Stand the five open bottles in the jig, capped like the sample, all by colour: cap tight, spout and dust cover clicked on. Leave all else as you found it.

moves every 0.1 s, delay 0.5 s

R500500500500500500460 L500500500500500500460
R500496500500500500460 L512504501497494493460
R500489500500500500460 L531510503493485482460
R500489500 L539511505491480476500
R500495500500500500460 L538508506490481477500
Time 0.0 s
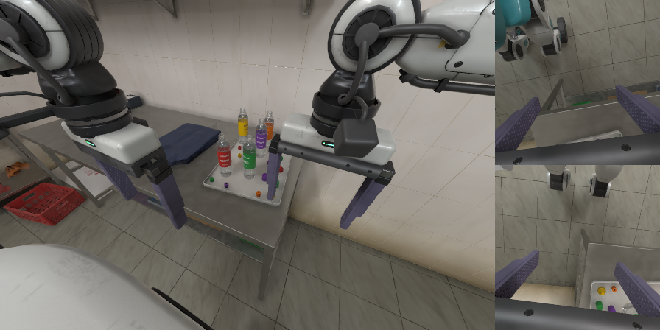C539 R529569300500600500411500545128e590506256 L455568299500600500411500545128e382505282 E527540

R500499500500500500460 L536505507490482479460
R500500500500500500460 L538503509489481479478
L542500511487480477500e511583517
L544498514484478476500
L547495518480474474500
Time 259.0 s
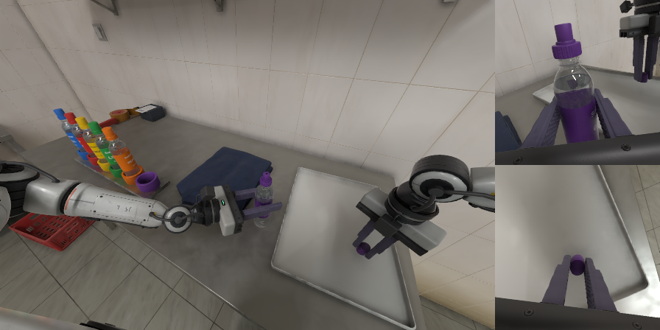C540 R576613300500600500553500415023e626524246 L521599330592517536537500407051e393554298 E514540

R457465518500499501500
R457465518
R457465518
R457465518
R457465519
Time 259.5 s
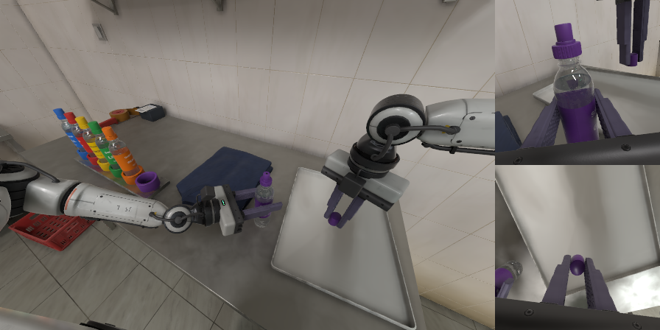C540 R553593309501600500563499423023e611513261 L522599330592517536537500407051e393554297 E514540

R456468519
R458475518
R469492513
R481507508
R492509505
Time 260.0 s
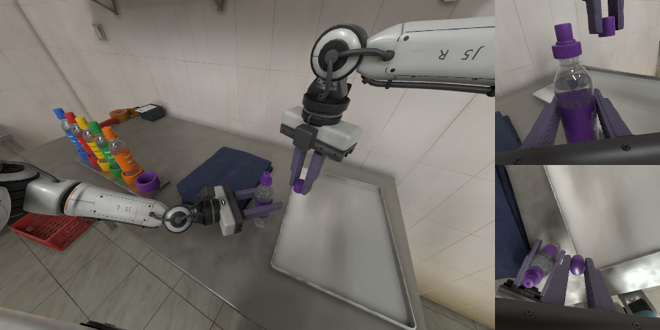C540 R529573319500600499564499423023e591505272 L522599330592517536537500407051e393554298 E514540

R498504502
hold
hold
hold
hold
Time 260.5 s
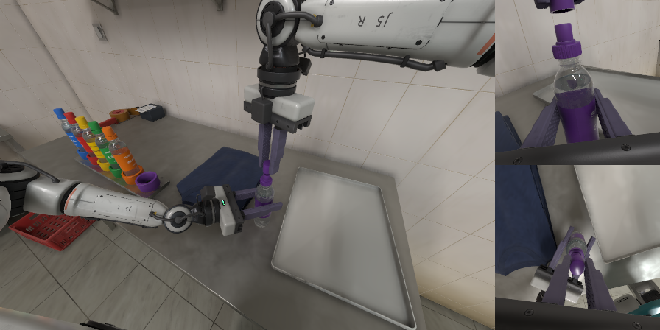C540 R513567326500600499564499423023e571503278 L522599330592517536537500407051e393554297 E514540

R500505500
R500510499
R500513499
R501512500
R500508500
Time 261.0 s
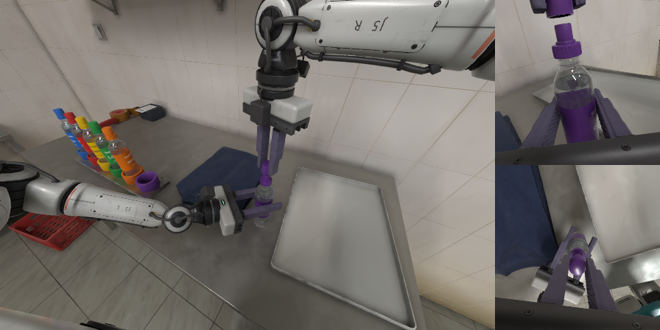C540 R513568326500600500564500423025e570503278 L522599330592517536537500407051e393554297 E514540

hold
R500500500
hold
R500500500
R500504500
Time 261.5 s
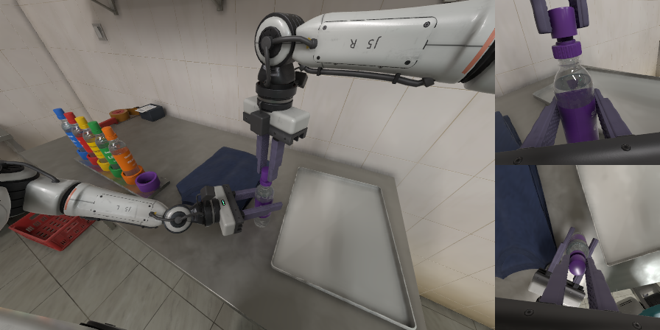C540 R513573326500600500564500423026e571505279 L522599329592517536537500407051e393554297 E514540

R500507500
R500508500
R500511500
R500514500
R500516500
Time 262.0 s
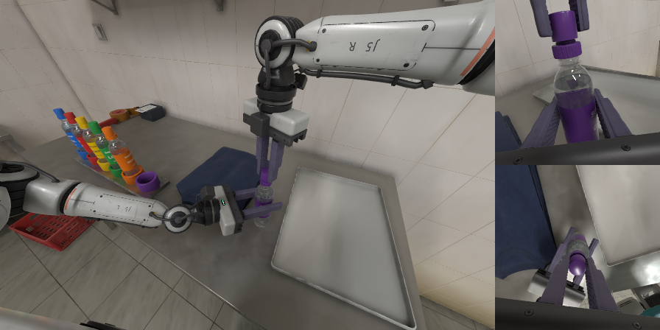C540 R513573326500600500564500423026e571506279 L522599330592517536537500407051e393554297 E514540

R500516500
R500515500
R500510500
R500504500
R500500500
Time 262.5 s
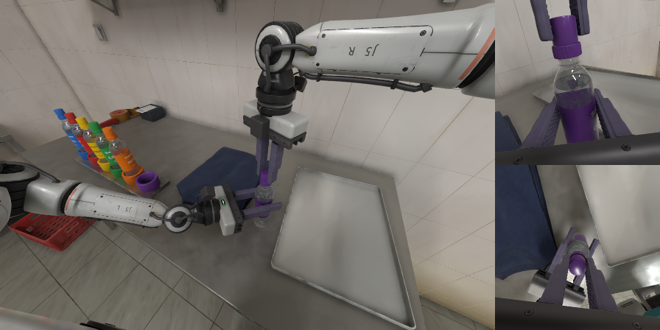C540 R513574326500600501564501423026e572506280 L522599330592517536537500407051e393555298 E514540

R500498500
R500497500
hold
hold
R500500500
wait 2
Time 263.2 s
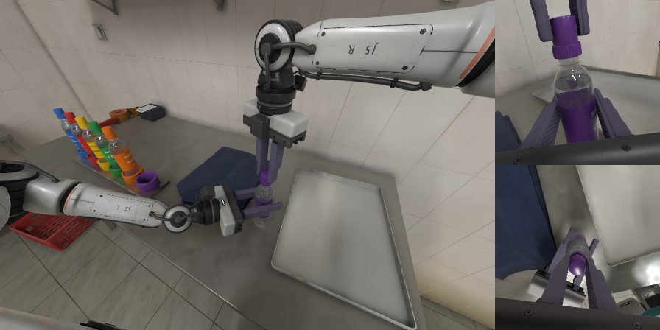C540 R513574326500600500564500423026e572506279 L522599329592517536537500407051e393554297 E514540

hold
R500500500
hold
hold
hold
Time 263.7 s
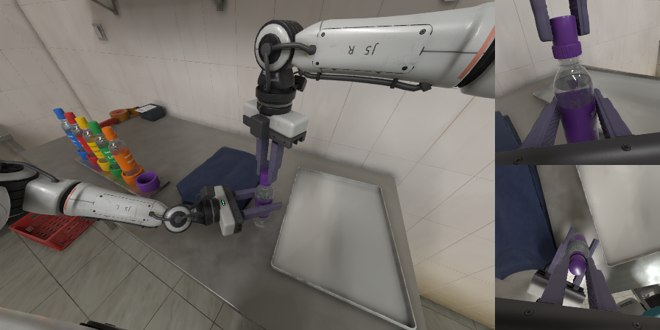C540 R513574326500600500564500423026e572506279 L522599329592517536537500407051e393554297 E514540

R500500500500500500518
hold
hold
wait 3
R500497500
R501486499
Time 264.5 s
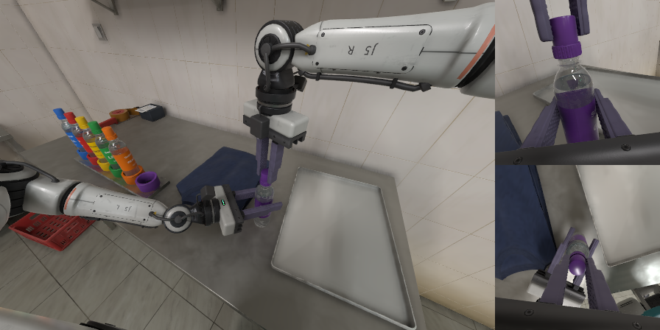C540 R513574326500600500564500423026e572506279 L522599330592517536537500407051e393554297 E514540

R504474498
R515465494
R528463489 L500497500
R541469484 L499485500
R548479481 L496470502501500499500
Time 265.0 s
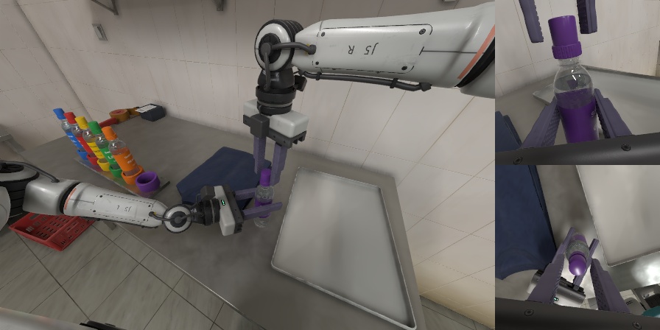C540 R513574326500600500564500423044e571506279 L522599330592517536537500407051e393554297 E514540

R550486479 L488456505502500496500
R547493480 L477449509503498493500
R534502486 L462456514504495490500e467496465
R521509492 L450469519505493489500e469498461
R509508496 L443483522505491490500
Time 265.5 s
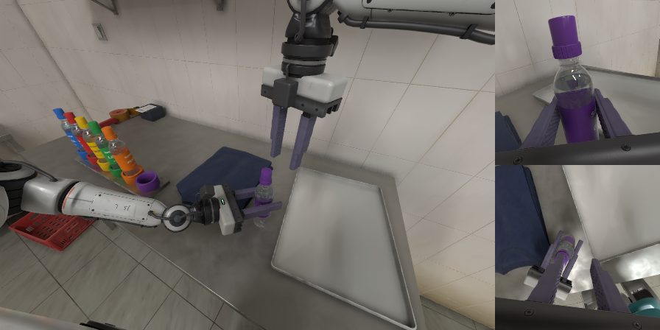C540 R524557322500600500564500423044e581499273 L521597329592517536537500407051e392553297 E514540

L441490523504489492500
R500501500 L440494523502488496500
L440496523501488499500
L439496524500487500500
L439496524500486500500
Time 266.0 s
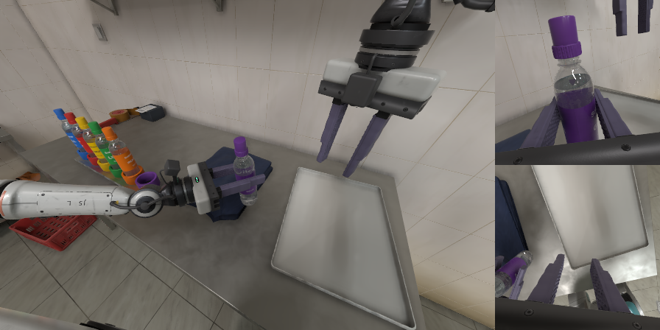C540 R545555313499600500564501423044e599499263 L505576336590503543543500410051e378548283 E514540

L439496524500486500500
L439496524500487500500
L439497523498487502500e494494475
L439498522495487504500e496494474
L439499522492488506500e497493477
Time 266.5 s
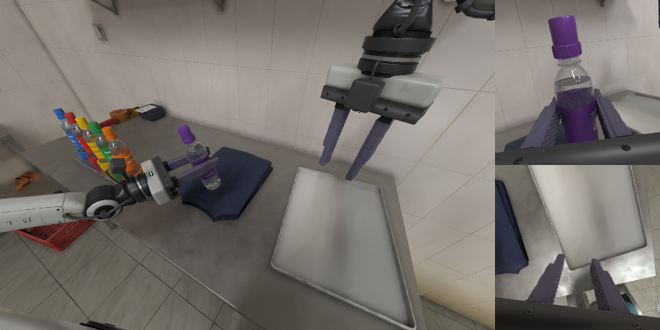C540 R546556313500600500564500423044e600500262 L472572348579496561561500421051e367543263 E514540

L439502522491489507500
L440508521491490506500
L446515519493491504500
L463520513496494502500
L480521507
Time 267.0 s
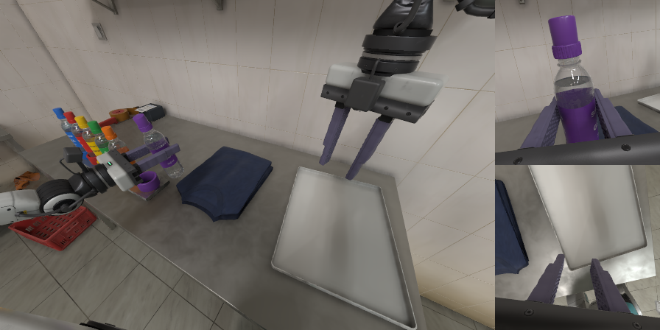C540 R546556313500600500564500423044e600499262 L439570360562501579579500438051e364537248 E514540

L493513503
hold
L501499499
hold
hold
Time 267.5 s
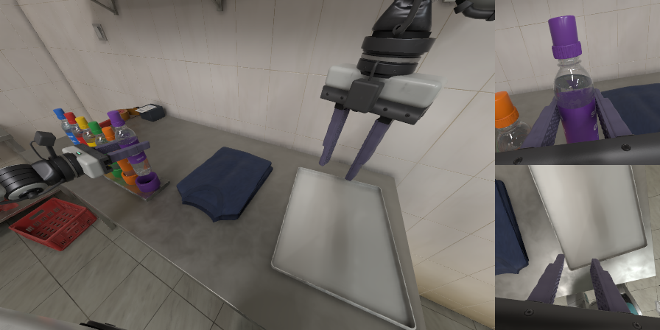C540 R546556313500600500564500423044e600500262 L410577370547517586588500452051e364534246 E514540

L500501500
L500506500
L500513499
L501517499
L501517500
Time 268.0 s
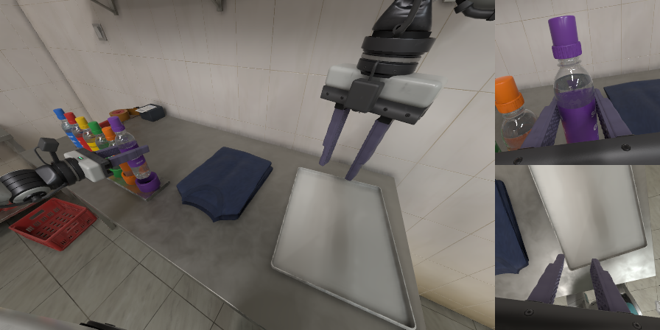C540 R546556313500600500564500423044e600500262 L408581371547517587588500452051e364535247 E514540

L500517500
L500517499
L500513499
L500509500
L500504500
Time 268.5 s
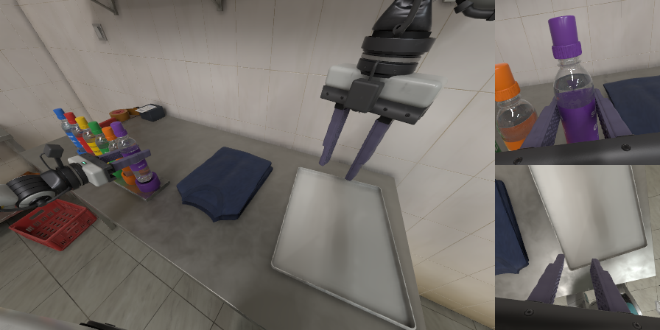C540 R546556313500600500564500423044e600500262 L408586371547517587588500452051e364536249 E514540

hold
hold
L500499500500499500513
hold
hold
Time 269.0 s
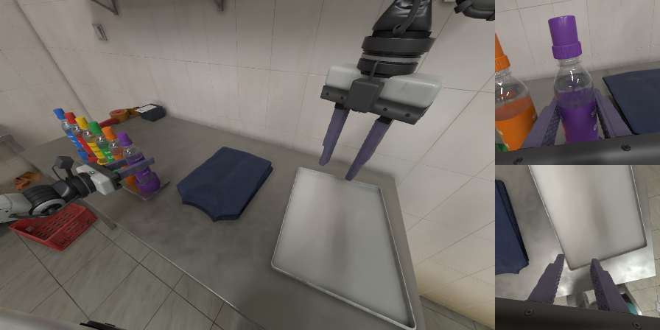C540 R546556313500600500564500423044e600500262 L408594371547517587588500452051e365538253 E514540

hold
hold
hold
L497501494
L493501486
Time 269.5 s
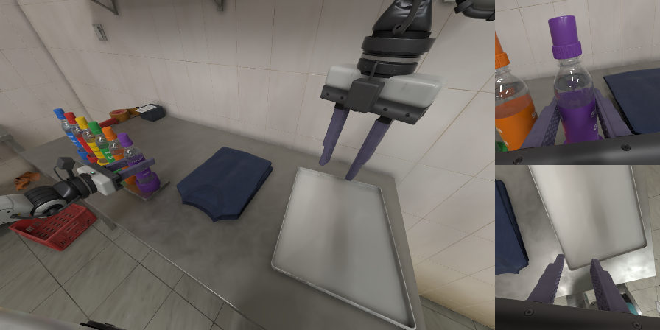C540 R546556313500600500564500423044e600500262 L408594371546517587588500453051e365538253 E514540

L487500476e497493480
L483501467e497491473
L480501463e499486474
L479501462e500485475
L482501465
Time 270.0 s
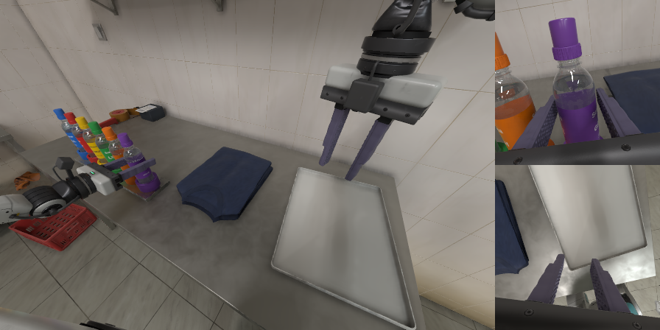C540 R545556313500600500564500423044e600500262 L408594370546517587588500453064e365538252 E514540

L485499472
L491501482500501500500
L496499493
L499500499
hold
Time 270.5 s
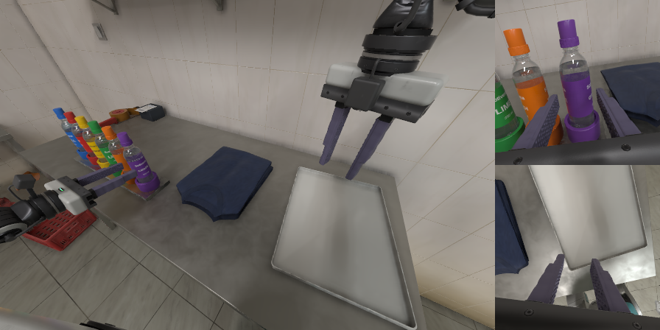C540 R545556313500600500564500423044e600499262 L398594353546517587588500453064e364531239 E514540

hold
hold
hold
hold
L499501500
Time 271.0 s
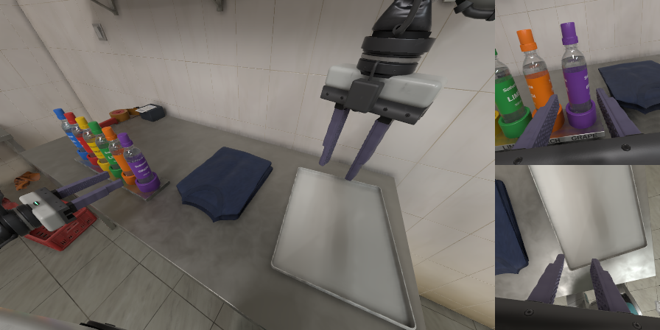C540 R546556313500600500564500423044e600500262 L394594345547517587588500453064e364528234 E514540

hold
L500500500
hold
hold
hold
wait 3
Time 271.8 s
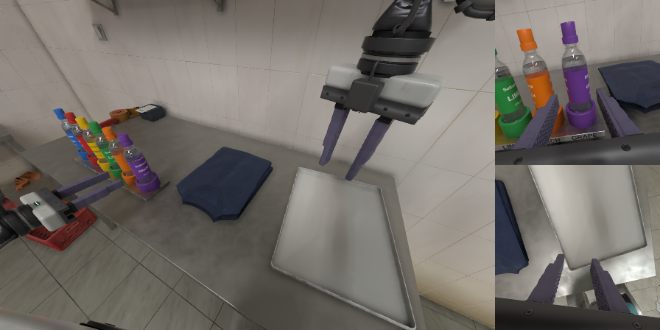C540 R546556313500600500564500423044e600500262 L394594345547517587588500453064e364528235 E514540

hold
hold
hold
hold
hold
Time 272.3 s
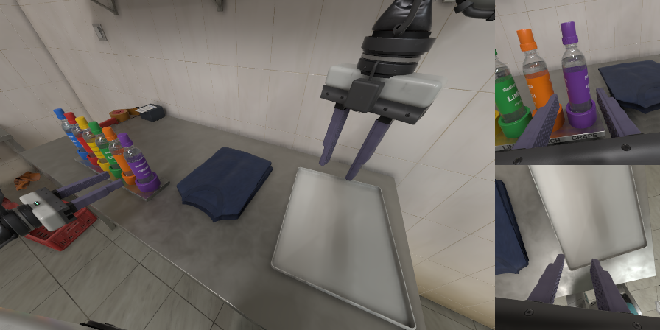C540 R546556313500600500564500423044e600500262 L394594345547517587588500453064e364528234 E514540

done
